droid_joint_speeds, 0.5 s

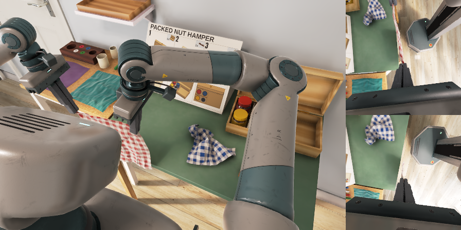R joints 97 5 -69 121 -79 94 32, 374 105 1043, 2 21 -98, -100 7 0, 2. L joints 89 74 -58 131 118 -103 -31, 388 339 1045, -2 -22 -98, -100 7 0, 2. Torso joints 625. Base. Camera 28 -169 1569, 61 26 -75, 33 -94 -5

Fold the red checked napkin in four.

[0.00, 0.00, 0.00, 0.00, 0.00, 0.00, 0.00, 1.00, 0.00, 0.00, 0.00, 0.00, 0.00, 0.00, 0.00, 1.00, 0.000, 0.000, 0.000, 0.000]
